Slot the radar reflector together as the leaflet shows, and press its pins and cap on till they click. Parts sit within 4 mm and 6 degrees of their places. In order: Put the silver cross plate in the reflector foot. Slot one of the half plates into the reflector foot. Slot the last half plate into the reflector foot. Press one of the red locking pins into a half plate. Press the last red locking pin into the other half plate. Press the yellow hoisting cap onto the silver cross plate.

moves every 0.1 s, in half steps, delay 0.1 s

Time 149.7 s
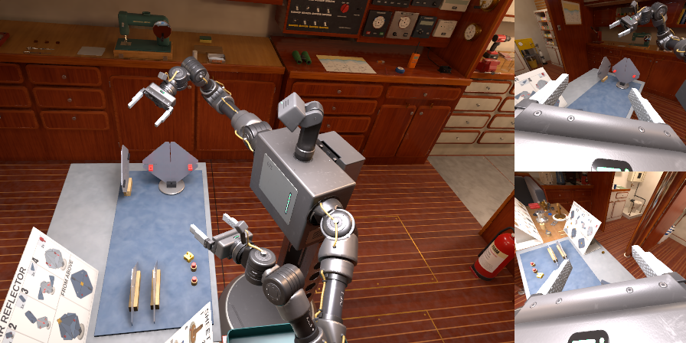C540 R415689535452535420413466537110e477709624 L487701424433513573574523563110e568732340

hold
R500496500 L500496500
R500486500e500486500 L500486500e500486500
R500472500e500472500 L500472500e500472500
R502460500e500460500 L500460500e500460500
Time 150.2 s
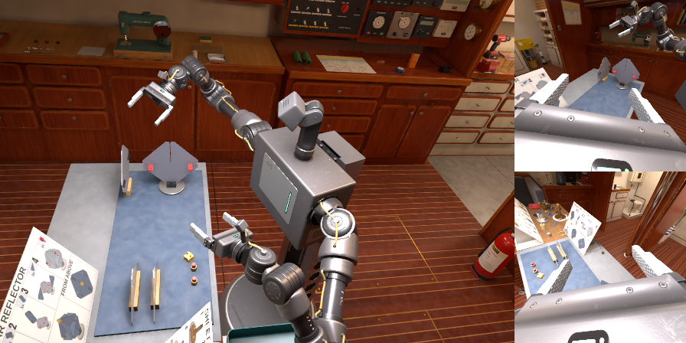C540 R415687535452535420413466537110e476708624 L487699424433513573574523563110e568731340

R502450500e500452500 L502450500e498452500
R502442500e500444500 L502442500e496446498
R500448500e500448500 L500448500e498450498
R500456500e500456500 L500456500e500456500
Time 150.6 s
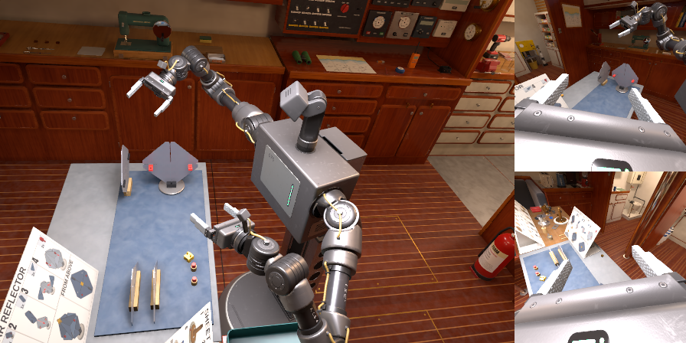C540 R415677535452535420413466537110e476698624 L487689424433512573574524563110e567721339

R500458500e500458500 L500458500e502458500
R500454500e500454500 L500454500e500454500
R500454500e500456500 L500456500e500456500
R500456500e500456500 L500458500e500458500
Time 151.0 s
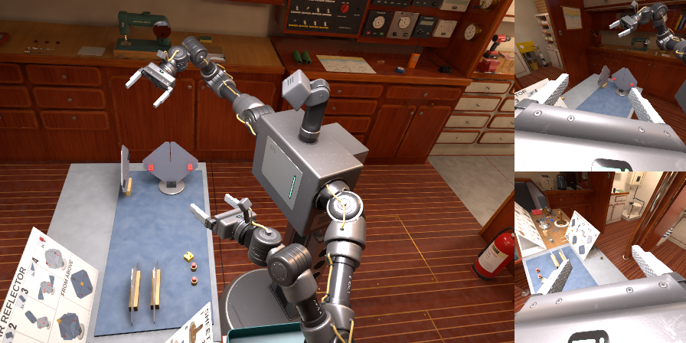C540 R415668535452535420413466537110e476689624 L487680424433513573574524563110e567712339

R500460500e500460500 L500460500e502460500
R500458500e500458500 L500458500e502458500
R500456500e500456500 L500454500e500456500
R500456500e500456500 L502456500e500456500
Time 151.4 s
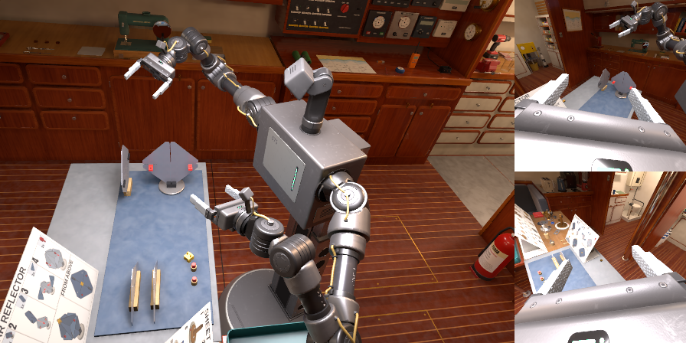C540 R415659535452535420413466537110e476680624 L487671424433513573574523563110e567703339

R500464500e500466500 L502466500e504464500
R500476500e500476500 L500478498e506474502
hold
hold
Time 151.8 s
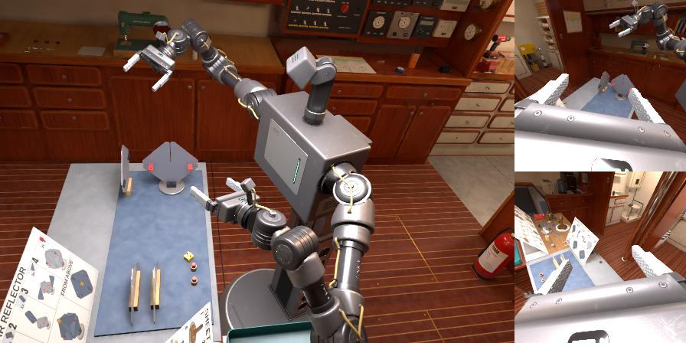C540 R415653535452535420413466537110e476672624 L487665424433513573574523563110e568696340

hold
hold
hold
hold
B500500497
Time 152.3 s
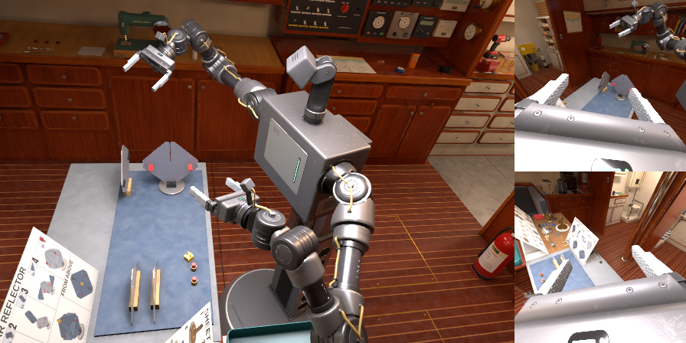C540 R415653535452535420413466537110e477672624 L487665424433513573574523563110e568695340

B500500490
B500500480
L500498504 B500500470
R502500504 B500500462
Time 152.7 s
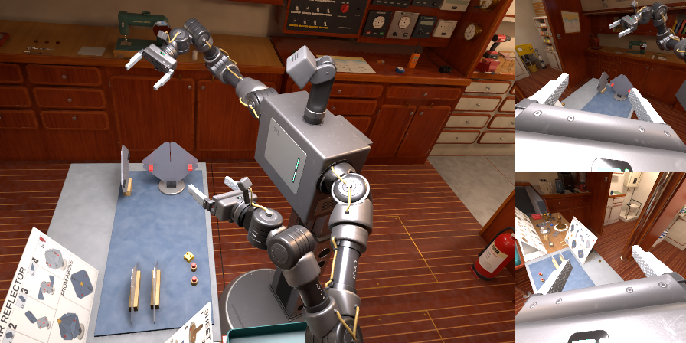C540 R416653540450535421415466540110e480672626 L485665426435512575576523561110e564695340

R502500504 B500500454
B500500446
B500500439
R502500502 L500500500 B500500432
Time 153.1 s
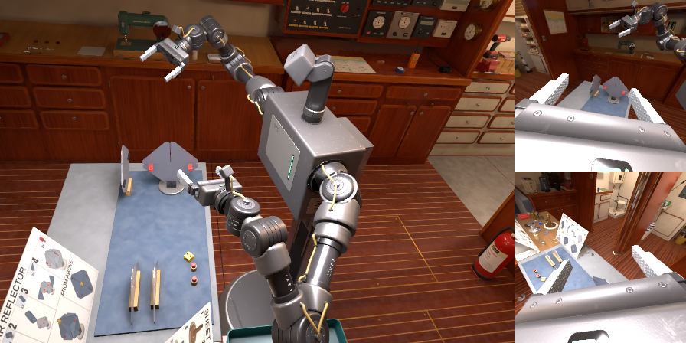C540 R424653560440535429421466551110e499672637 L477665439446513583583523551110e543695342

B500500429
B500500425
L500498502 B500500421
B500500419
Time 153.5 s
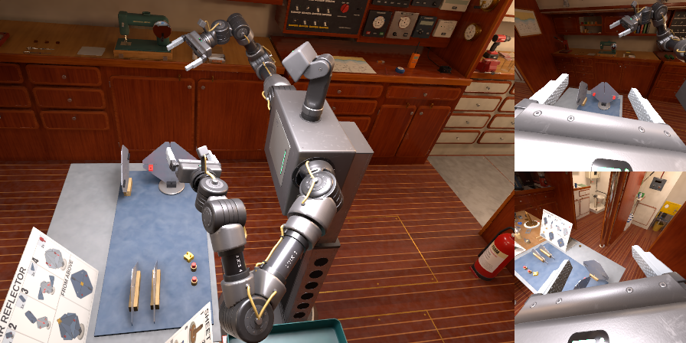C540 R442653591426535443433466566110e531673650 L467665460465513593592523532110e511695352

R502498500 B500500417
B500500419
B500500419
B500500423
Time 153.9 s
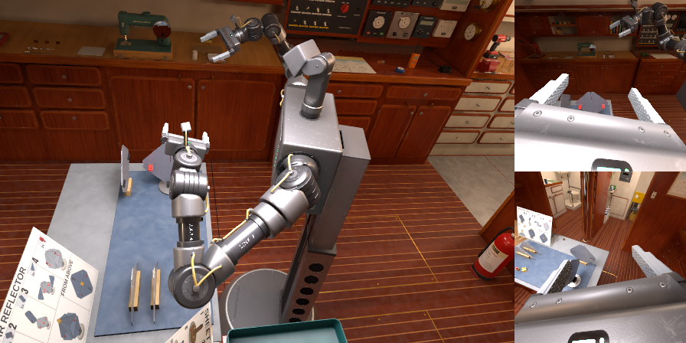C540 R469653620414535463451466581110e571673655 L462665487489513599597523508110e478695371

B500500426
B500500431
R498500498 L500500498 B500500437
B500500444
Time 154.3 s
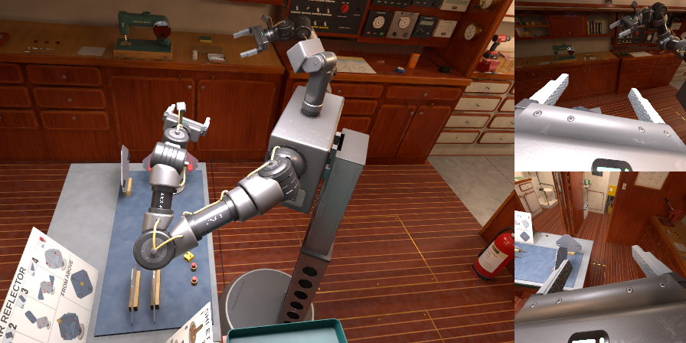C540 R500653639408535483471466590110e607673651 L464664512511513599596523486110e453695395

B500500450
B500500459
R498498498 L498500496 B500500467
B500500477
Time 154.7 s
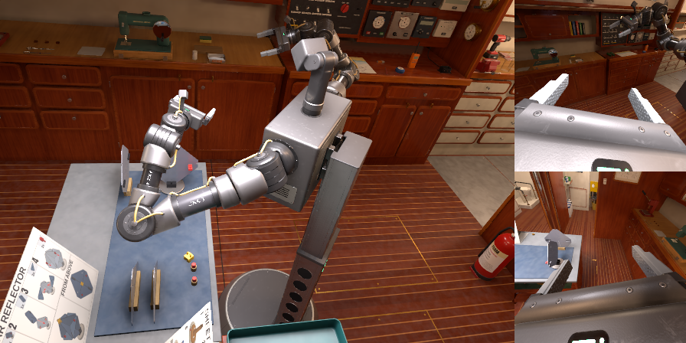C540 R523653648406535497485466593110e630673644 L468664528526513596593523472110e440695415

B500500486
R496500498
R496500498
L500500498
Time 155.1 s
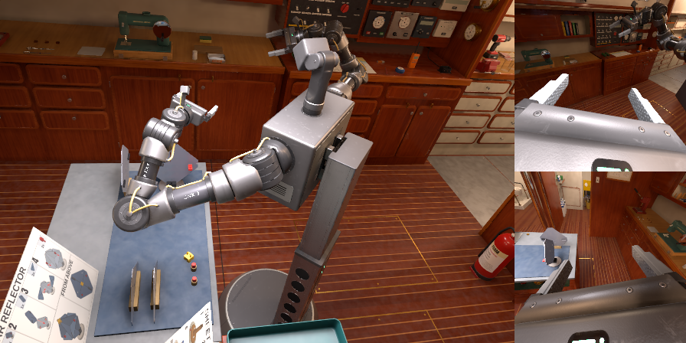C540 R531653651406535502489466594110e637672641 L469664533531513594592524467110e436695421

hold
hold
hold
L490506500496498500496
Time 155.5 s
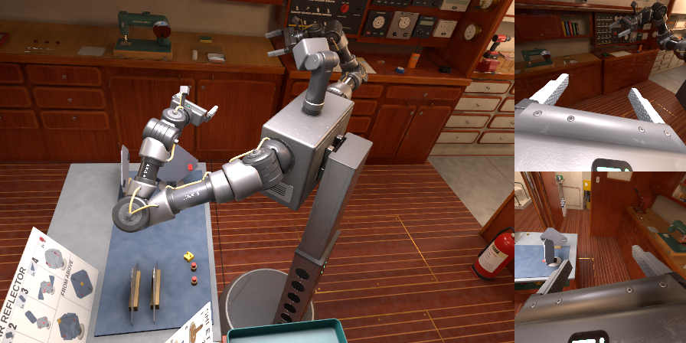C540 R530653650406535502489466594110e637672641 L469664532530513594592523467110e436695420

L474516501492494498486
L450528500486490498500
L432542502482486495479
L414552501476482495500
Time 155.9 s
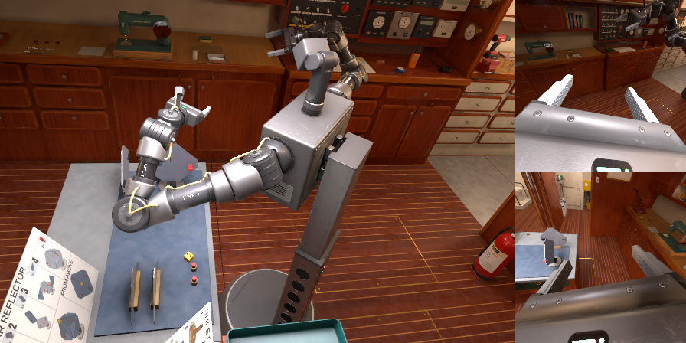C540 R530653650406535502489466594110e637672641 L460670533525520595594519472082e436694419

L406558501472480495486
L400558501470480495500
L400560503470480495486
L400560501470478495500
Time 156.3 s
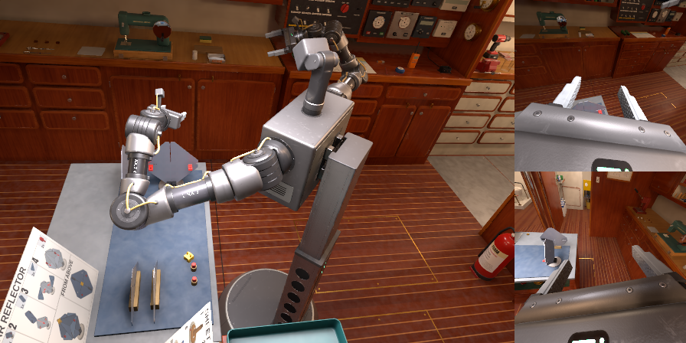C540 R530653650406535502489466594110e637672641 L443681533514536592597511480061e436691418

L402560501472478495488
L402562499472478495500
L404564499472480495494
L410568499474482495500e489478526
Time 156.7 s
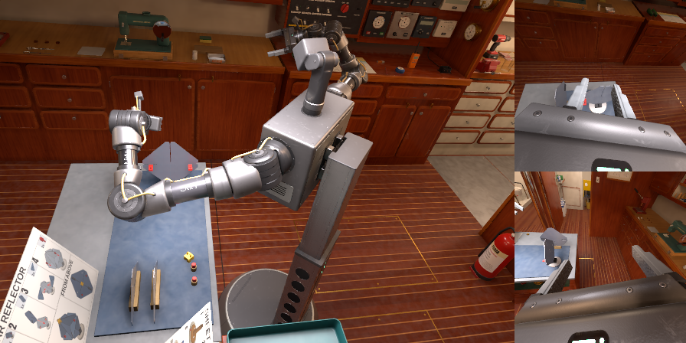C540 R530653650406535502489466594110e637672641 L422693533503553585600505493037e433687423

L416576497476484497500e491480520
L424582494480486497500e495496518
L430588494484486498500e497512522
L432592494484488498500
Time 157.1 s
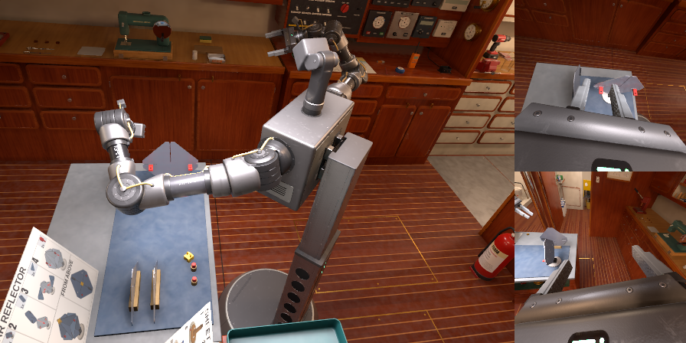C540 R530653650406535502489466594110e637672641 L406709532497566575600501503037e431684428

L434594494484488500500
L444594498486488500500
L454598501486490498500
L472592505488492498500
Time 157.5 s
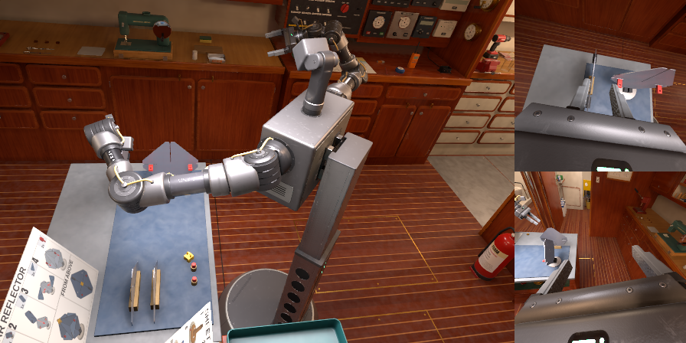C540 R530653650406535502489466594110e637672641 L393729531493573568599500510037e431688434

L486580506490492500500e507536526
L496558506494494502500
L500538504496496500500
L498516502
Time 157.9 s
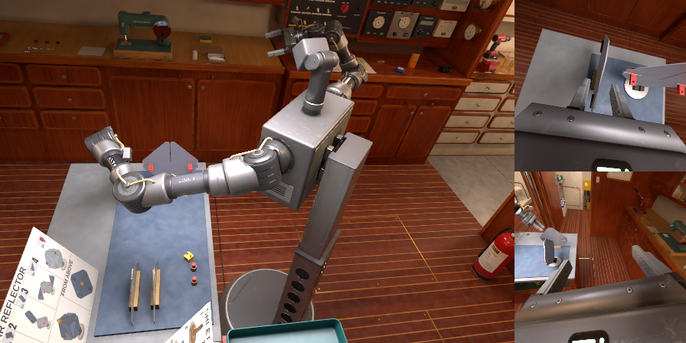C540 R530653650406535502489466594110e637672641 L390743533491577563599500515037e432694439

hold
hold
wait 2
L500502506
L498504514500500502495
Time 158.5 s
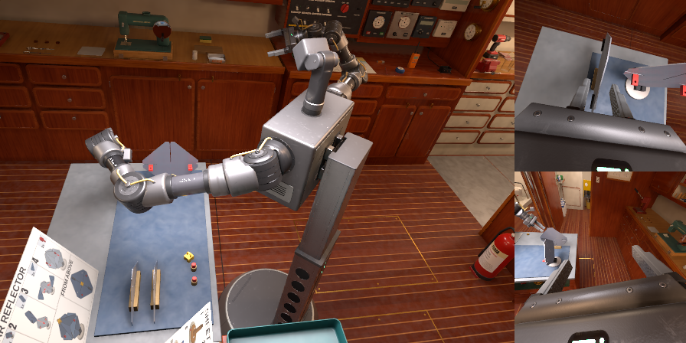C540 R530653650406535502489466594110e637672641 L390744533490578562599500515037e432695440

L497512526
L495520534500498500487
L495528534
L495532532500500500496
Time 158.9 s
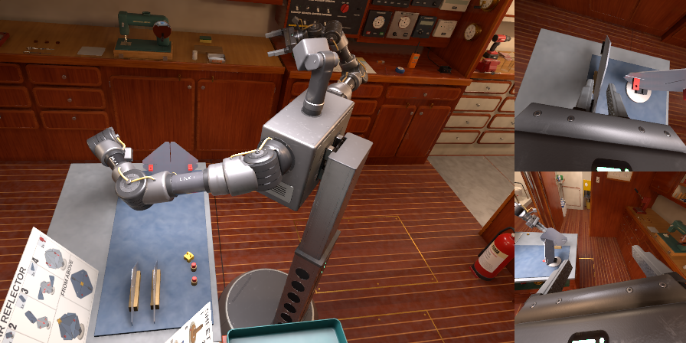C540 R530653650406535502489466594110e637672641 L389747537490578562599500516024e432695445

L497532526
L497526520
L498518514
L498510508
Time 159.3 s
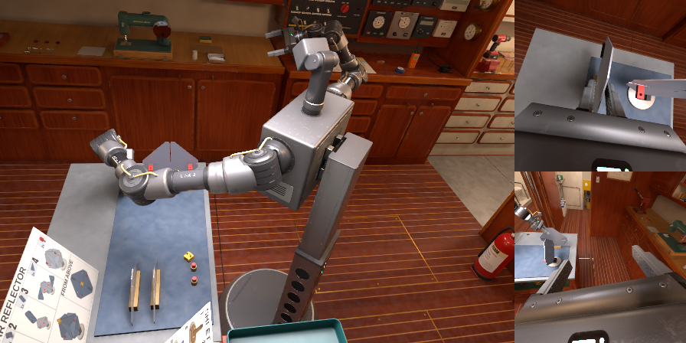C540 R530653650406535502489466594110e637672641 L388754543490578562599500516020e433698452

hold
hold
L500500500500500500480
hold
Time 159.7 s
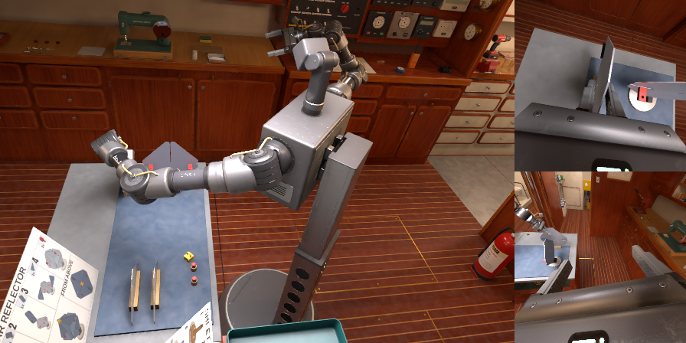C540 R530653650406535502489466594110e637672641 L388754544490578562599500516020e433698453

hold
hold
hold
hold
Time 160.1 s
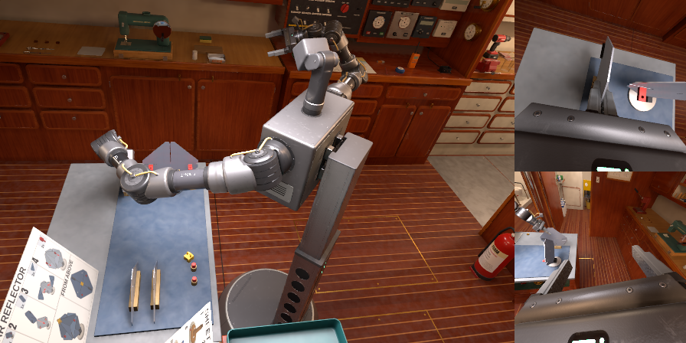C540 R530653650406535502489466594110e637672641 L388755544490578562599500516002e433698453

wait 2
L500492500
L500484500
L500466500
L500452498
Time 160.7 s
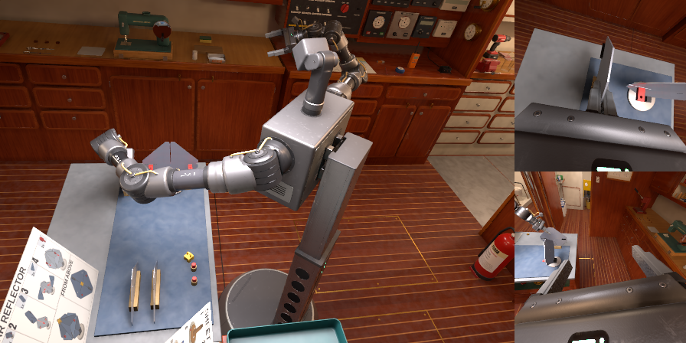C540 R530653650406535502489466594110e637672641 L388752544490578562599500516002e433696453

L500438498
L500434500
L500448500
L502468500
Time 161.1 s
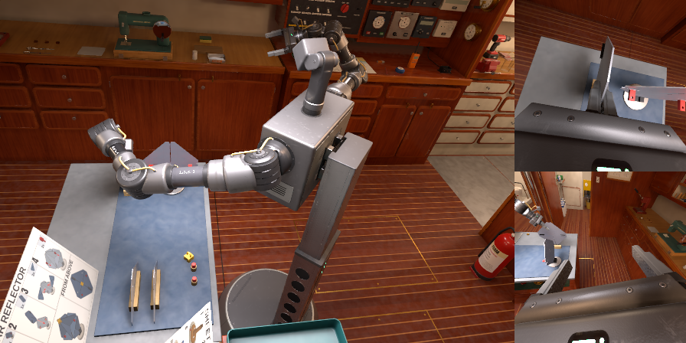C540 R530653650406535502489466594110e637672641 L388741544490578562599500516002e431692452

L500484500500500500500
L500492500
hold
hold
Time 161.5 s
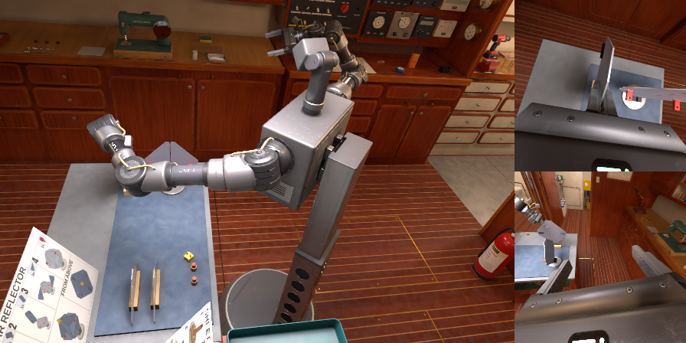C540 R530653650406535502489466594110e637672641 L388738544490578562599500516002e430689452

hold
L504488500
L508474504
L512448508
L520428513
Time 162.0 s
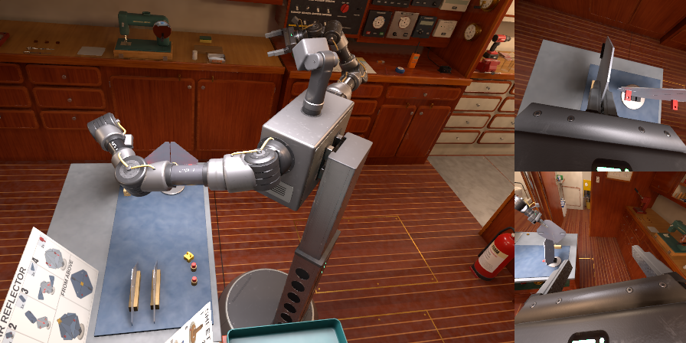C540 R530653650406535502489466594110e637672641 L389736544490578562599500516002e430688452

L523410517
L527402519
L527396519e492426510
L529400517502500500500e492412498
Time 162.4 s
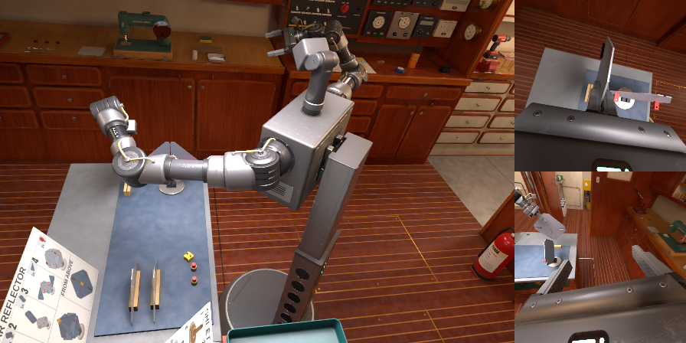C540 R530653650406535502489466594110e637672641 L393719548490578562599500516002e429680454

Re500502500 L534400515e496406494
L542404511e502404492
L552408508e506408488
L562412506e508418490
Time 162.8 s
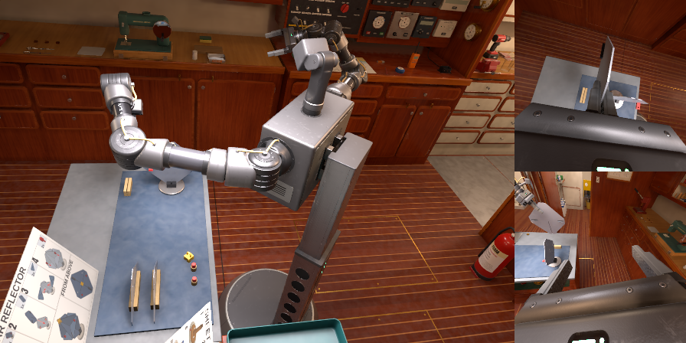C540 R530653650406535502489466594110e637672641 L400699551490578562599500516002e428661453

L570418504e512420488
L576428502e514430492
L582444505e514442492
L588460507e512456500
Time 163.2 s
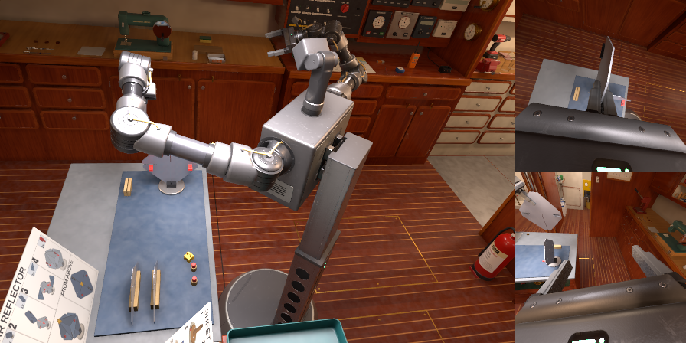C540 R530653650406535502489466594110e637672641 L414682552489578562599501516002e431645451

L586480509e508474506
L578494508
L556500508
L532502505
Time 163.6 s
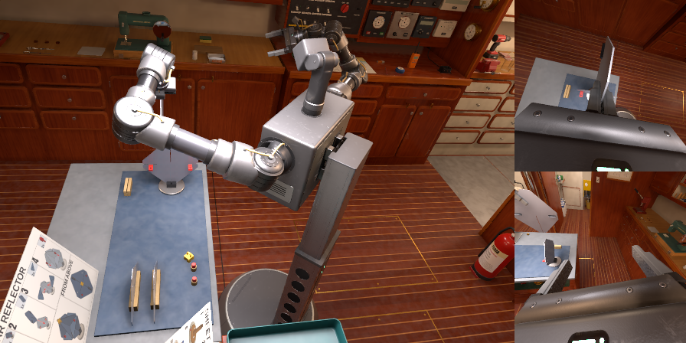C540 R530653650406535502489466594110e637672641 L431677554489578562599501516002e432638452

L514500500
hold
hold
hold
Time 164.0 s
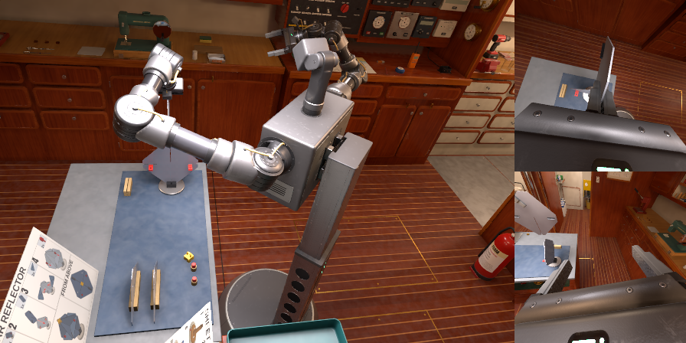C540 R530653650406535502489466594110e637672641 L436678554490578562599500516002e433638453

hold
L500508500
L500520500
L500534502
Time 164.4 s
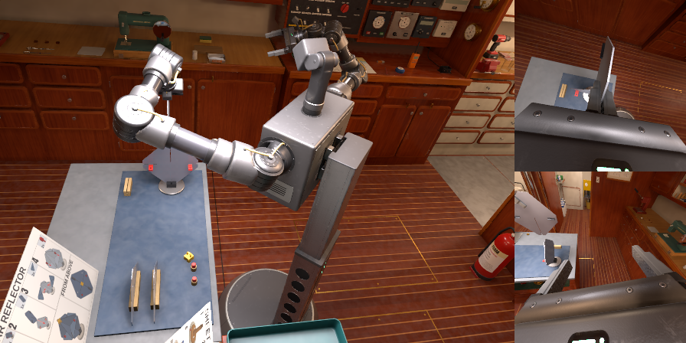C540 R530653650406535502489466594110e637672641 L436679554490578562599500516002e432638453

L500542502
L500538500500502500500
L500534498
L500528500
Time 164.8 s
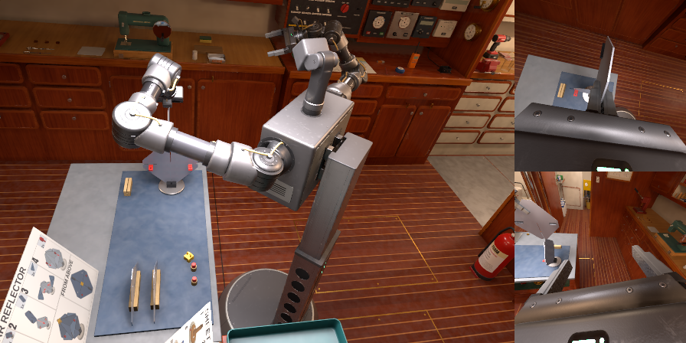C540 R530653650406535502489466594110e637672641 L436687555490578562599500515002e431643453

L502530500
L502538500
L500552498
L500564498
